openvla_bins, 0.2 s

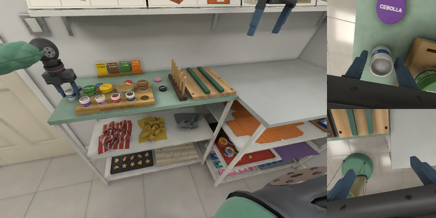R 359 -279 445, 0 75 67, 94 -22 25, 110. L -470 -77 634, 0 74 67, 98 -14 15, 54. Base. Camera 398, 0 -74 -67

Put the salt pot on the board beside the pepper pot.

128 128 128 128 128 128 255 128 128 128 127 128 128 70 128 128 128
